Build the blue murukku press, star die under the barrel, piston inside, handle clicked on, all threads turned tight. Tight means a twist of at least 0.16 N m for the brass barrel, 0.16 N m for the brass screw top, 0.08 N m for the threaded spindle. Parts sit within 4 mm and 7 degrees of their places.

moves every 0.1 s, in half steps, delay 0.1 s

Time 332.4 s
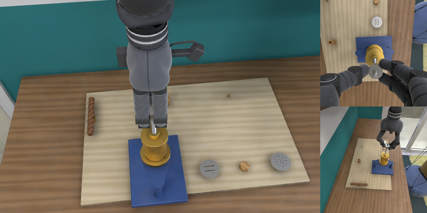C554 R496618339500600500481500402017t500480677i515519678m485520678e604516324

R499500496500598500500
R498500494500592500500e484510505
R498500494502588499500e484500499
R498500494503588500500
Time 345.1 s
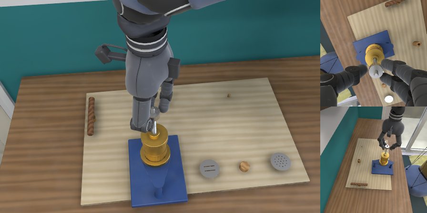C554 R495619336500600501524499597024t500477677i515523678m485523678e591482286

R499500496500494500500t500502500m500499500e501542559
R496500495500528500500t500504498i500496498m500498498e508558576
R498502497500562500500t500508496i500492497m500494497e510570586
R496502498500588500500t500511495i500489496m500489496
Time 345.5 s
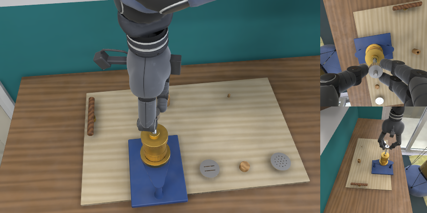C554 R495619337500600500522500597019t500480676i515521678m485521678e598491300

R496500498502600499500m500490497
R495500496502604499500i500492497
R495500496502604499500
R497500500500604500500
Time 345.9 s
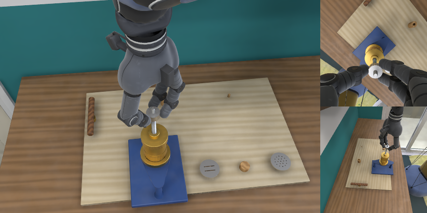C554 R495620337500600500582500558017t500480676i515519678m485520678e600499308

R497500500500602500500e488542538
R499500498503602500500
R499500498503604500500
R499500498500600500500e486540532
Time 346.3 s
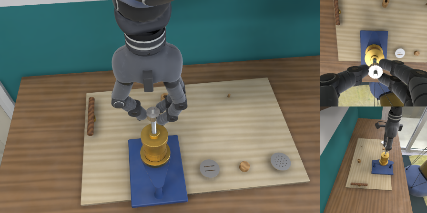C554 R494620338500600501599500486017t500480676i515519678m485519678e602505315

R500500500500592500500e481524518
R499500498502590499500
R500500497502594499500e486530525
R502500499500598500500
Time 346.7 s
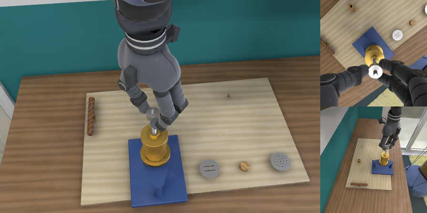C554 R495620338500600500568500426017t500480676i515519678m485519678e603508318

R503500498501602502500
R503500498503600500500e490538527
R502500496502600499500
R502500496500598500500e485534523
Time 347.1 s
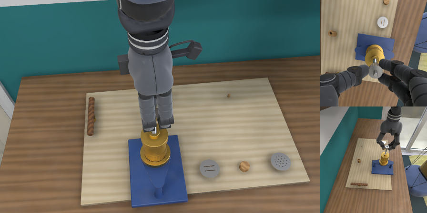C554 R495620339500600500510500401017t500480676i515519678m485519678e604513321

R502500496500598500500
R504500495502600499500
R503500493502600499500e485532521
R503500493500598500500
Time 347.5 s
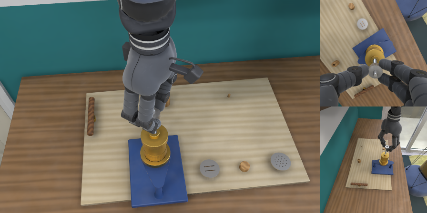C554 R496620338500600500435500424017t500480676i515519678m485519678e605519326

R503500493500592500500e486510505
R501500494502590499500e483498497
R500500493502588499500
R500500493500588500500e485526516
